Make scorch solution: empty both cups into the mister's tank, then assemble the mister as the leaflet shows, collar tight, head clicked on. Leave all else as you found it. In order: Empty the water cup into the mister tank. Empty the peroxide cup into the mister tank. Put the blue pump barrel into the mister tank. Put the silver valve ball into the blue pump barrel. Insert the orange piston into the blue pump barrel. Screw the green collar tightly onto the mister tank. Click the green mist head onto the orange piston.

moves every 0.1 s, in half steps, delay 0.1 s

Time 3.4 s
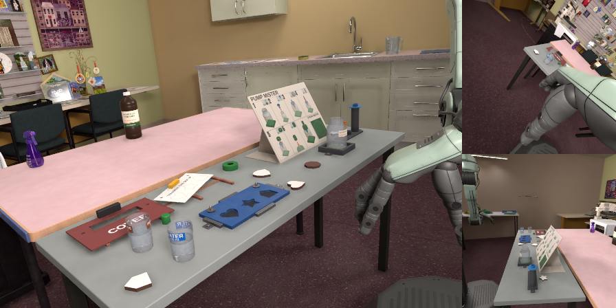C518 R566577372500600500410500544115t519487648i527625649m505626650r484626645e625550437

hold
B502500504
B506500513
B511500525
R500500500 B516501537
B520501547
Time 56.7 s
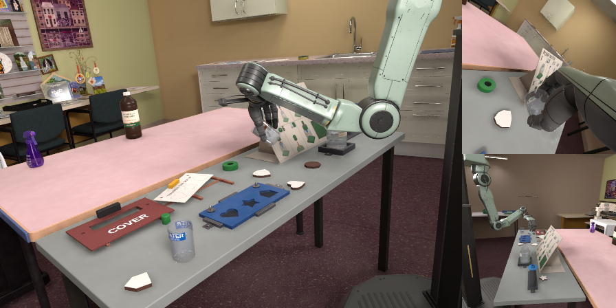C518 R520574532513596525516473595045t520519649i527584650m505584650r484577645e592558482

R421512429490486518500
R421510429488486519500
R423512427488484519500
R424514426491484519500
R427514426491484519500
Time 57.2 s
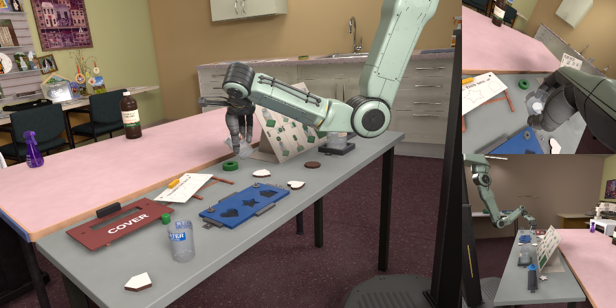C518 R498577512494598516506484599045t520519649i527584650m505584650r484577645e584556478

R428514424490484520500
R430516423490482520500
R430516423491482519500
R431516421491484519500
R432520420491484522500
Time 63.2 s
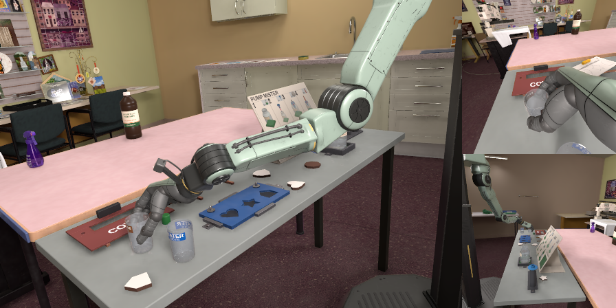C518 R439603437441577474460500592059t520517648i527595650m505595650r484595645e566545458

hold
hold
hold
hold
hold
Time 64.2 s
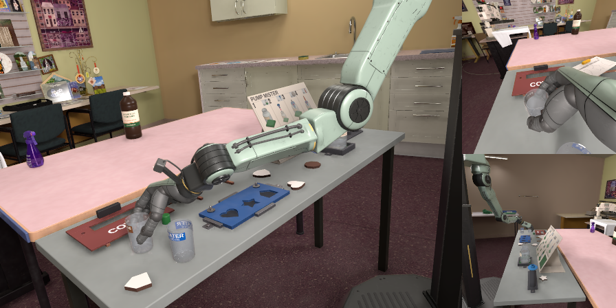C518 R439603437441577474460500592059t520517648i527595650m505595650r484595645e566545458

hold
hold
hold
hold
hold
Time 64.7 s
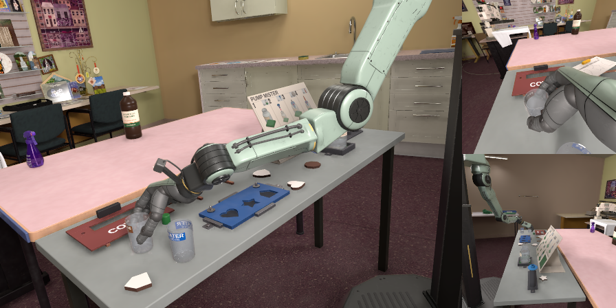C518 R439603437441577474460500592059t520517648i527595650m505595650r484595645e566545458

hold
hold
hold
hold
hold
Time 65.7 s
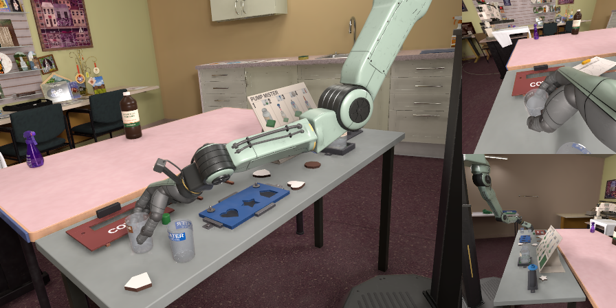C518 R439603437441577474460500592059t520517648i527595650m505595650r484595645e566545458

hold
hold
hold
R507488504t500497500i500504500m500504500r500504500
R516476506t500493500i500508500m500507500r500508500
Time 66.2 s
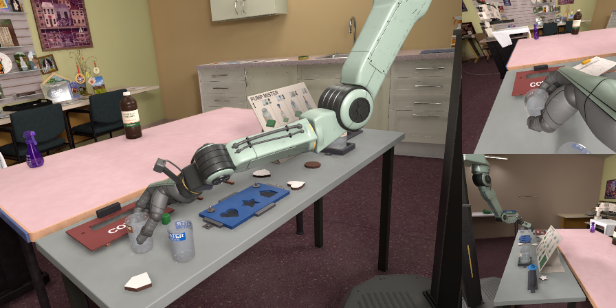C518 R439603437441577474460500592059t520517648i527595650m505595650r484595645e566545458

R523468510t500492500i500508500m500508500r500508500
R525462512t500500501i501500500m500500501r501500500
R520466510t500499500i500501500m500501500r500501500
R516474506t500496500i500504500m500504500r500504500
R509486502t500492500i500508500m500508500r500508500
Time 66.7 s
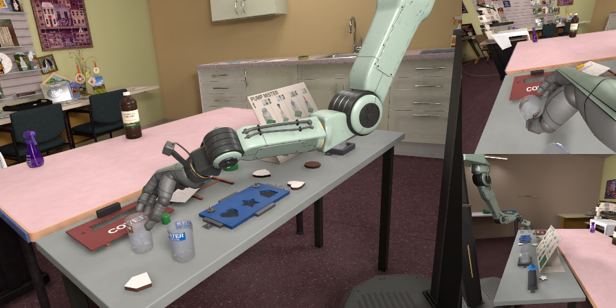C518 R445595440441577474460500592070t520512649i528601650m505601650r484601645e573549461

Rt500490500i500510500m500510500r500510500
Rt500489500i500510500m500511500r500510500
Rt500489500i500511500m500511500r500511500
Rt500489500i500507501m500511500r500510500
Rt500491499i500509499m500510500r500509500
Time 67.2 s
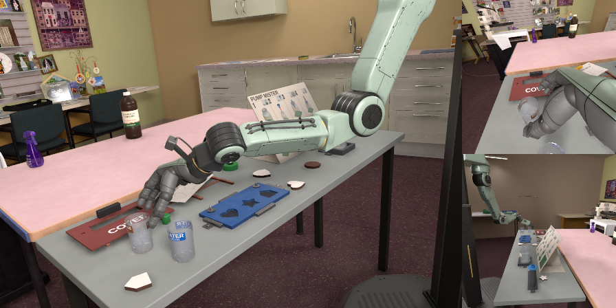C518 R446593440441577474460500592097t520498649i527614650m505614650r484615645e574550462

Rt500494499r500506500
hold
Ri498501500m500491500r500498500
Ri496500499m500458491r500471500
Ri494500499m502434464r501436480
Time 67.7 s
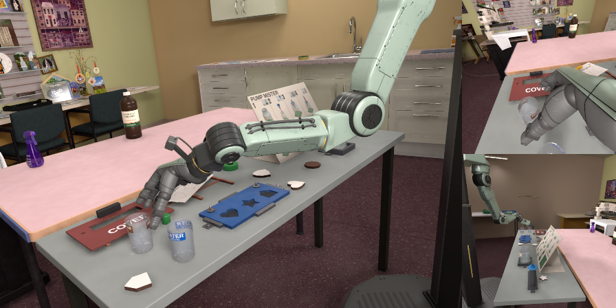C518 R446593440441577474460500592115t519487647i527625649m505624650r484625646e574550462

Ri494501499m503443445r502431450
Rm503472453r502459441
Rm501493476r502486461
Rm500499492
Rr501499493
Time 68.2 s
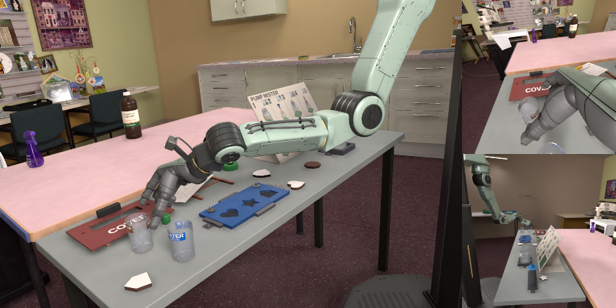C518 R446593440441577474460500592083t519487647i520625648m508553592r486549587e574550462

Rr500501495
hold
hold
hold
hold
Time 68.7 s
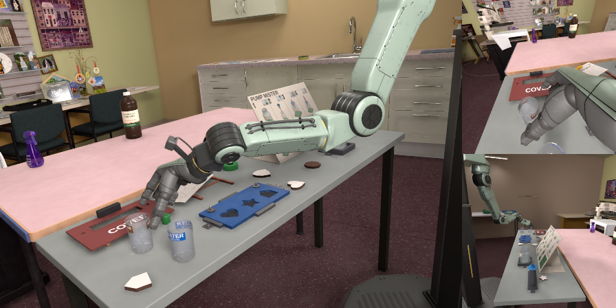C518 R446593440441577474460500592083t519487647i519625648m508552590r487548580e574550462

hold
hold
hold
hold
hold
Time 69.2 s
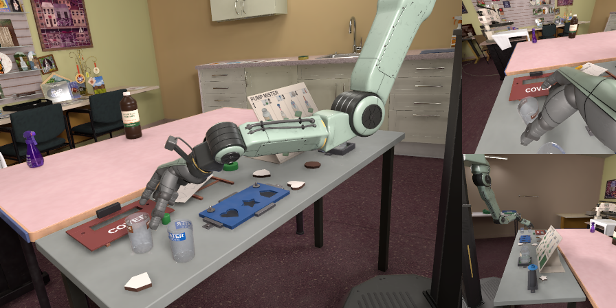C518 R446593440441577474460500592083t519487647i519625648m508552590r487549580e574550462

hold
hold
hold
hold
hold
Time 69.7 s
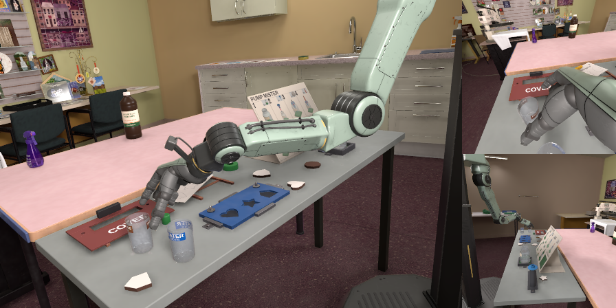C518 R446593440441577474460500592083t519487647i519625648m508552590r487549580e574550462

R509492519t500502501i500492502
R518486540500502497500t500505501i500489502
R529480561501504496500t500508501i500487501
R536474573503504494500t500510501i500489500
R542472584501502493500t500510501i500490500
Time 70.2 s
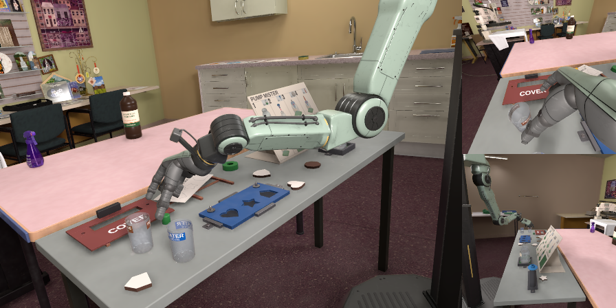C518 R450590448442578476461500592073t520491648i520614650m508552590r487549580e578553465

R545470587501502493500i500490497
R548472590501504493500t500504498i500489491
R551474589502506491500t500503498i501490486
R553476591504506493500t500506499i502491484
R553476588504504493500t500508500i502492490
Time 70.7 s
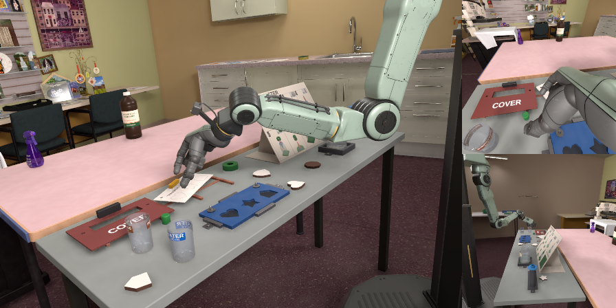C518 R463582472447582478464502593052t520503649i520595641m508552590r487549580e590557474

R555476588502504491500t500509495i502491495
R555476588501504493500t501511488i501497499
R555480588501504493500t502512482i501496500
R557480586502504491500t502511485
R558480585504506493500t501510492
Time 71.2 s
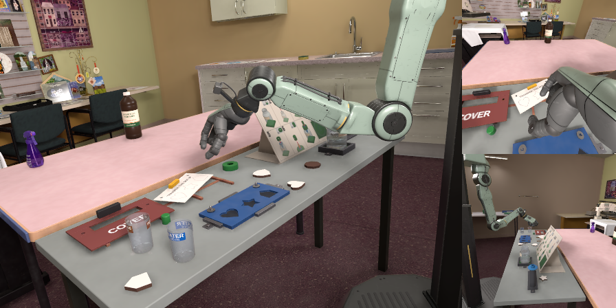C518 R479576497452586481468503595030t521519637i523585630m508552590r487549580e600560480

R561482585504506493500t499499501i500499499
R561482585502504491500t499499502i500496499m500500498r500500498
R561484585502504491500t500497499i500499500m500500499r500500499
R561484585504504493500t501502497
R562486583502504491500t501506498m500500501r500500501
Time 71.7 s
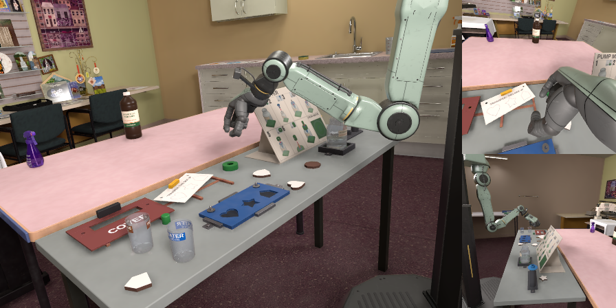C518 R496571520458589484471503596023t521524631i523580630m508552589r487549579e607561482

R564486582502506491500t501504499i500499500
R565488580504506493500t500505498i500495498m500500497r500500498
R566488582502504491500t500501500i500501500m500500501r500500501
R568488580502504491500t500501500m500500501r500500501
R568490580504506493500r500500501
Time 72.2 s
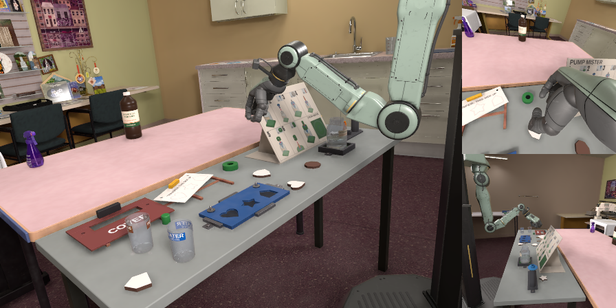C518 R514567543463592487475504597016t522530628i523579629m508552588r487549579e609561484

R568492580502506491500
R569490579502504491500
R570492577502504491500
R570494577504504493500
R572496579502504491500
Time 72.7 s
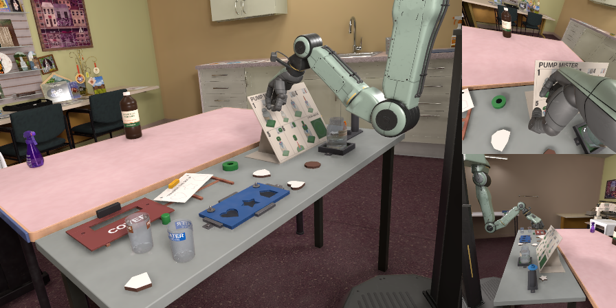C518 R534565565469595490479504598017t522531628i523582630m508552590r487548580e608560489

R573496577502506491500
R573496577502506491500
R573496574502504491500
R574498573502504491500
R577500573504504493500
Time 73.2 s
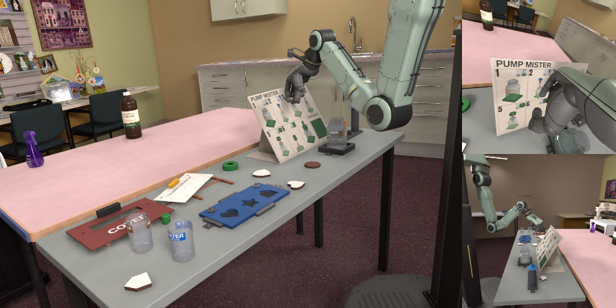C518 R553564585475597492483504598017t522531628i523582630m508552590r487548580e608559499

R577500573504504493500
R579500571502506491500
R579502571502506491500
R577504570502504491500
R578506568504504490500
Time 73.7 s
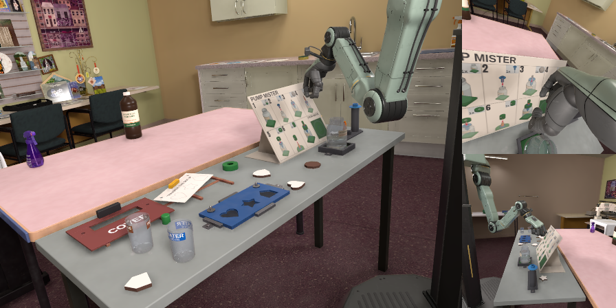C518 R577564607482598495487503599017t522531628i523582630m508552590r487548580e610556511

R580506567504504490500
R583508567504504493500
R581508565504506493500
R582510564502506491500
R582512564502504491500
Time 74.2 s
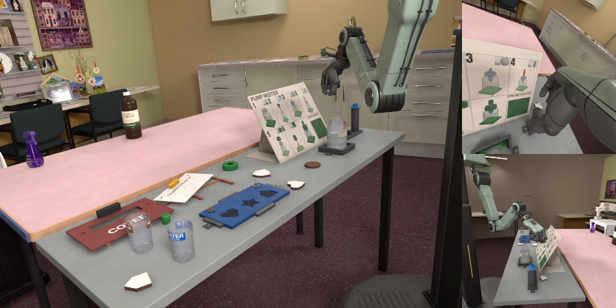C518 R597566624488599497490502600017t522531628i523582630m508552590r487548580e615552523

R584514562504504493500
R584516560504504493500
R584520557504504490500
R575524551504504490500
R564526542504504493500
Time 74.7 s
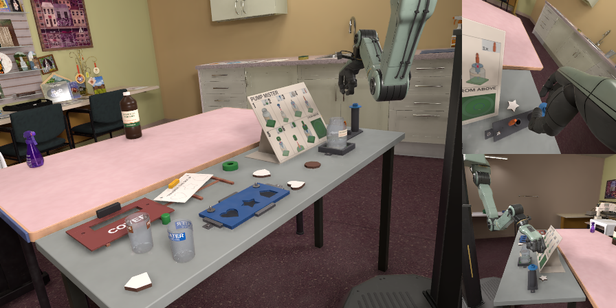C518 R621570641495600498494502600017t522531628i523582630m508552590r487548580e623545534

R547526532
R529524518503502497500
R513516509
R501510501
R497504500
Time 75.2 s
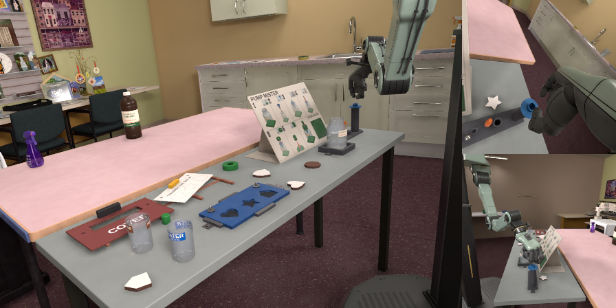C518 R636577650500600499497501600017t522531628i523582630m508552590r487548580e627542538

hold
R500500500
hold
hold
hold
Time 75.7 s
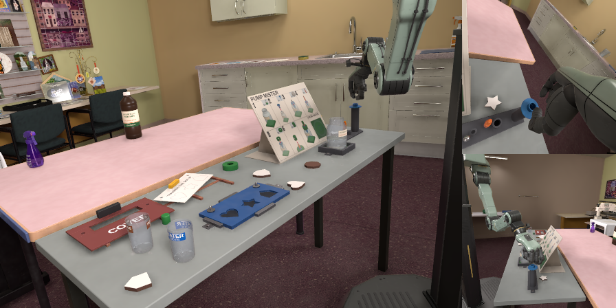C518 R636578650500600500497500600017t522531628i523582630m508552590r487548580e627542538

hold
hold
hold
hold
hold
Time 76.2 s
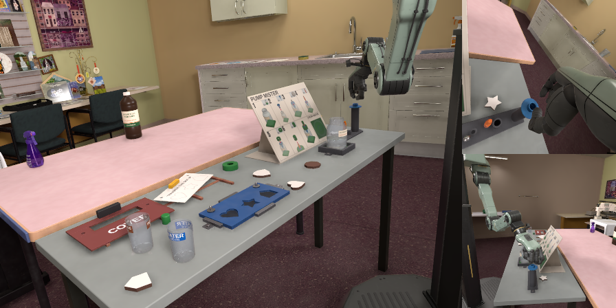C518 R636578650500600500497500600017t522531628i523582630m508552590r487548580e627542538

hold
hold
hold
hold
hold
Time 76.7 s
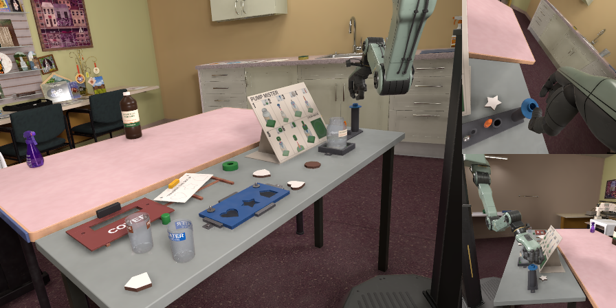C518 R636578650500600500497500600017t522531628i523582630m508552590r487548580e627542538

hold
hold
hold
hold
hold
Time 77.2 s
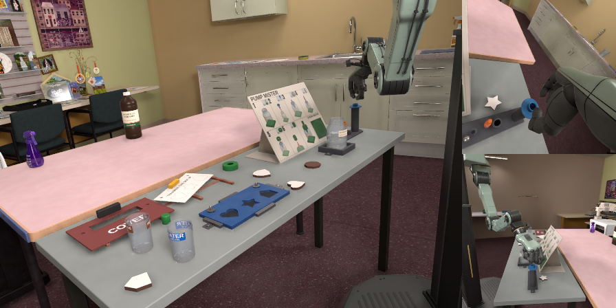C518 R636578650500600500497500600017t522531628i523582630m508552590r487548580e627542538

R499510499
R498522496
R498528496
R499528499
R500522500
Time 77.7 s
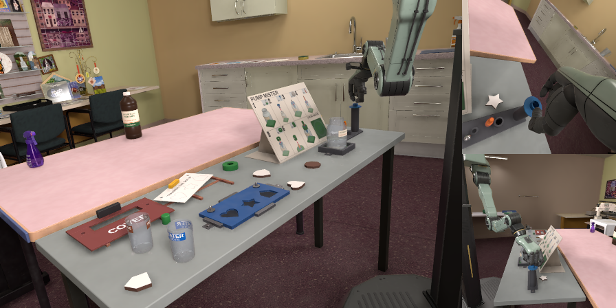C518 R635582649500600500497500600017t522531628i523582630m508552590r487548580e627543537

R500514500
hold
hold
R500500500t500501500i500498500
Rt500505500i500495500
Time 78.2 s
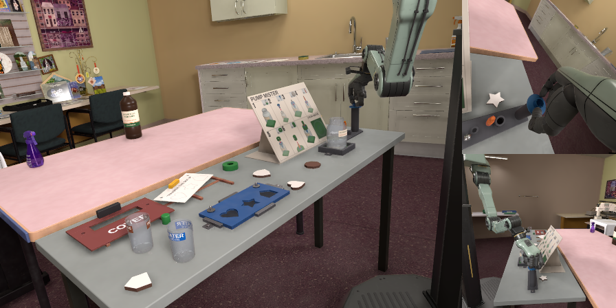C518 R635585649500600500497500600017t522531628i523582630m508552590r487548580e626543536

hold
Ri501495500
Ri501495500
Rt500501500i501495500
Rt500497500i500495500
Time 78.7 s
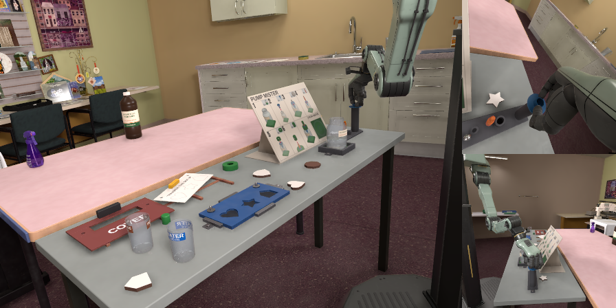C518 R635585650500600500497500600010t522535628i524576630m508552590r487548580e626543536

Rt500500499i500499499
Rt500504498i500498498m500500497r500500497
Rt501508498i501497498m500500496r500500496
Rt501506498i501496498
Rt501506499i501494498m500500496r500500497
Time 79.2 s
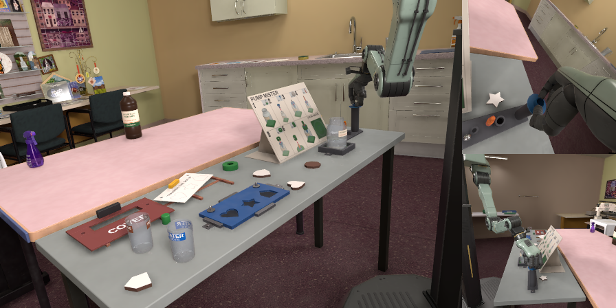C518 R635585650500600500497500600008t522536628i524573630m508552587r487549577e626543536

Rm500500496r500500497
Ri501493498m500500496r500500497
Rt500506498m500500496r500501497
Rm500500496r500501497
hold
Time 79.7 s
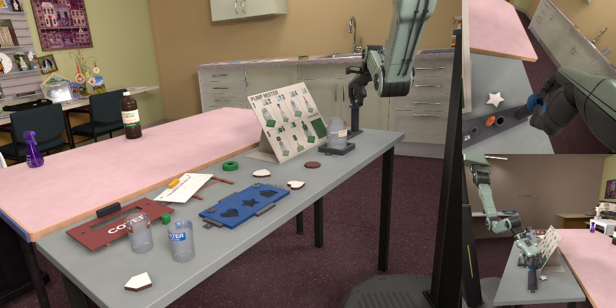C518 R635585650500600500497500600007t523536629i524573631m508553581r487549572e626543536

Rm500501497r500501497
R500496500
R500484500
R500464500m500501499r500502498
R500442497
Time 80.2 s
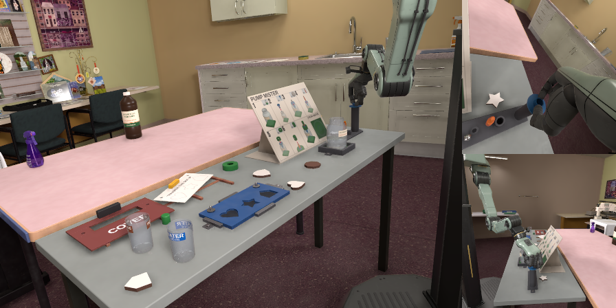C518 R635585650500600500497500600007t522537628i524573631m508553577r487550569e627543536

R500422500
R500408500
R497404497
R491412486
R480428471
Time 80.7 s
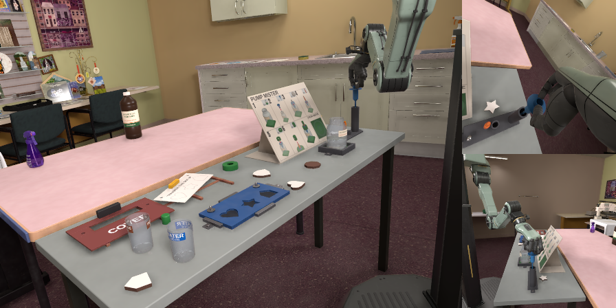C518 R635565649500600500497500600008t522537629i524573631m508554576r487552567e627540541

R469452451
R460472434
R451490420
R443498414
R442502409
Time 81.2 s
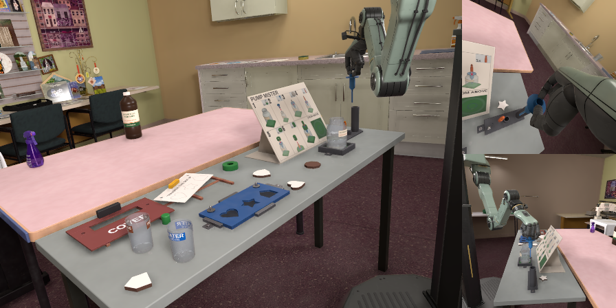C518 R626550635500600501497499600008t522537628i524573631m508554576r487552567e623544535

R442502409
R442502409
R443502411
R443504411
R446510416
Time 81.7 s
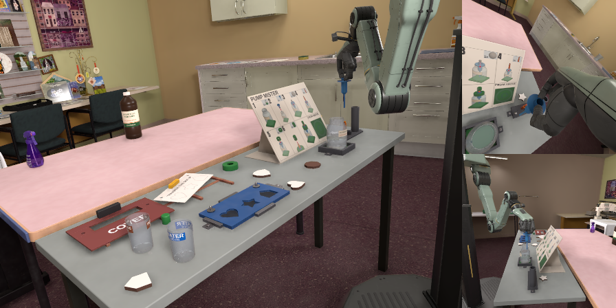C518 R610550610500600501497499600008t522537628i524573631m508554576r487552567e616553518

R452522427
R465542444
R478566464
R488580481
R494584492
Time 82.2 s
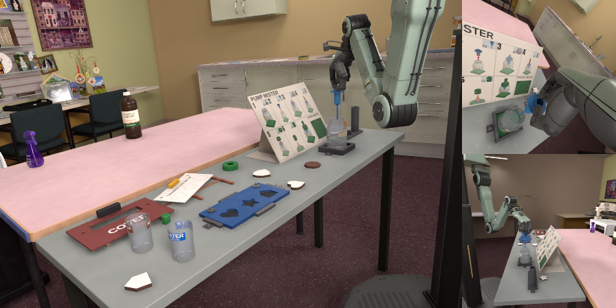C518 R600557594500600501497499600008t522537628i524573631m508554576r487552567e614559499

R500576497
R501560499
R500540500
R500522500
R500508500
